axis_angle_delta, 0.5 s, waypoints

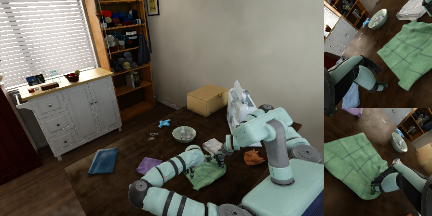R 456 -86 60, -23 2 -97, 97 -13 -23, 0, tips 12 33 105, 19 42 105, 3 41 106. L 491 113 87, -17 3 -98, -97 14 18, 30, tips 13 -18 104, 17 -61 105, 3 -61 105. Base. Camera -24 540 845, 76 -44 -47, -54 -84 -8

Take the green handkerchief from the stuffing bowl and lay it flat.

right position: -1.4 -0.7 1.0; rotation: 0.12 0.91 0.39 7.3; thumb: 0.2 1.4 -0.5; index: -0.1 -0.8 -0.3; middle: 0.1 -0.4 -0.2
left position: 0.0 -0.1 -0.1; gripper: 3.1; thumb: -0.1 0.1 0.0; index: 0.0 0.0 0.0; middle: 0.0 0.0 0.0
base: 0.0 0.0 0.0
